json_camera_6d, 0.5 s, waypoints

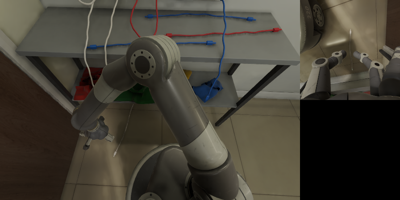R -259 207 815, 0 50 86, -94 -30 18, 20, tips 0 -23 175, 30 125 157, 0 20 178, -30 125 157. Base. Head 22 60. Camera 1187, 0 -50 -86
{"arm": {"position": [-0.259, 0.207, 0.815], "rotation": [-0.353, 0.809, -0.471, -0.936, -0.303, 0.182], "gripper": 0.020, "thumb": [0.000, -0.023, 0.175], "index": [0.030, 0.125, 0.157], "middle": [0.000, 0.020, 0.178], "ring": [-0.030, 0.125, 0.157]}, "base": [0.000, 0.000, 0.000], "head": [0.382, 1.044]}

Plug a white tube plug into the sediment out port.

{"arm": {"position": [-0.258, 0.271, 0.923], "rotation": [-0.353, 0.809, -0.470, -0.936, -0.303, 0.182], "gripper": 0.020, "thumb": [0.000, -0.023, 0.175], "index": [0.030, 0.126, 0.156], "middle": [0.000, 0.021, 0.177], "ring": [-0.030, 0.125, 0.157]}, "base": [0.000, 0.000, 0.000], "head": [0.382, 1.043]}
